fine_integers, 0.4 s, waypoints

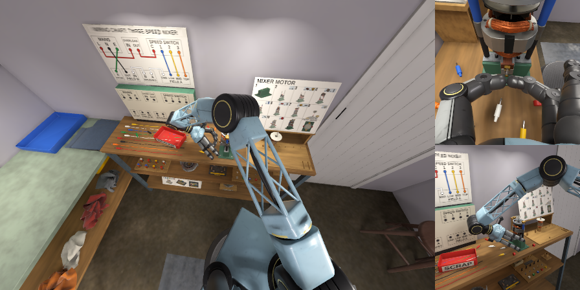R 479 539 77, 34 -77 -54, -91 -41 0, 0, tips 0 -14 158, 30 105 172, 0 9 160, -30 105 172. Camera 14 242 806, 50 31 -81, 53 -85 0
47856,53884,7740,19937,-12849,10908,0,0,-1407,15788,3034,10535,17178,0,882,15965,-3034,10536,17178

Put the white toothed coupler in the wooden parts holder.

47856,53886,7739,19934,-12853,10906,2328,0,-2611,15787,3034,12103,16073,0,2293,15954,-3034,12104,16072
